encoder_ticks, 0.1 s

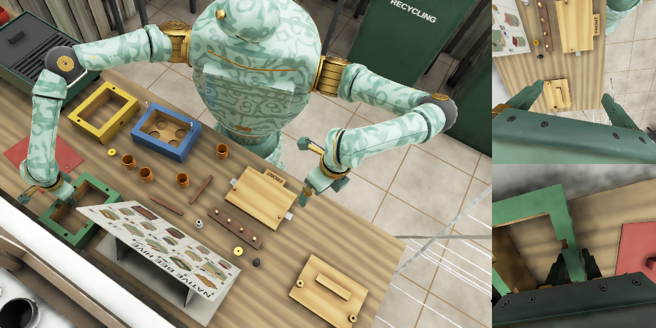R joints -57 129 30 71 139 -64 39, 552 -489 38, 0 0 -100, -33 -94 0, 32. L joints 143 52 -106 108 -104 121 -117, 459 253 330, 0 0 -100, -77 64 0, 110. Torso joints 226. Base. Camera 884 99 1175, -47 -5 -88, -22 97 7
1401,3518,2384,2850,3634,1319,2496,32,3675,2634,843,3272,865,3425,722,110,226,0,0,2048

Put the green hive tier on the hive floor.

1401,3517,2385,2848,3637,1315,2494,0,3675,2635,843,3273,865,3425,722,110,226,0,0,2048
